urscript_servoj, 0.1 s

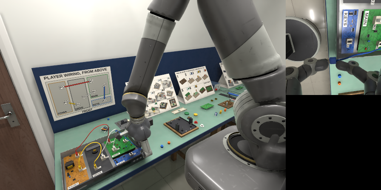R joints -35 21 0 136 -29 25 52, 393 181 912, 12 -9 -99, 99 -4 12, 15, tips 0 -23 159, 30 115 165, 0 15 159, -30 110 167. Torso joints 802. Base. Camera -64 403 1380, 82 -44 -37, -49 -87 -5
servoj([-0.6042, 0.3713, -0.0036, 2.3762, -0.5021, 0.4353, 0.9014])
rq_move(229)
set_thumb([0.000, -0.023, 0.159])
set_index([0.030, 0.115, 0.165])
set_middle([0.000, 0.015, 0.159])
set_ring([-0.030, 0.110, 0.167])
set_torso([0.802])
set_base([0.000, 0.000, 0.0000])

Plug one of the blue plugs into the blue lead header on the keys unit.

servoj([-0.7314, 0.4210, -0.1019, 2.4199, -0.5677, 0.3086, 1.0725])
rq_move(254)
set_thumb([0.000, -0.020, 0.157])
set_middle([0.000, 0.011, 0.158])
set_base([0.000, 0.000, 0.0001])
